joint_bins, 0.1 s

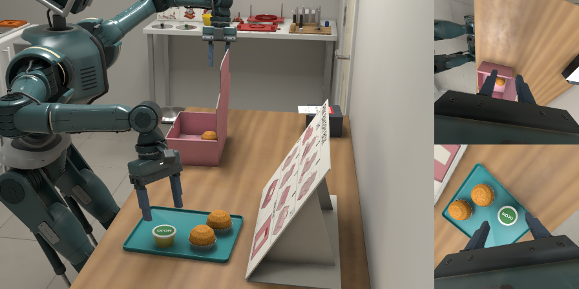R joints 100 78 -97 81 -96 83 -139, 468 -559 91, 18 -12 -98, -61 -79 -1, 76. L joints 129 51 -117 92 -55 85 -52, 471 245 214, 0 -25 -97, 100 3 -1, 40. Torso joints 341. Base. Camera 762 -1705 723, -14 92 -38, 99 15 0

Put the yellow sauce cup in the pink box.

120 128 126 128 128 118 130 177 128 128 128 128 128 128 128 92 128 128 128 128
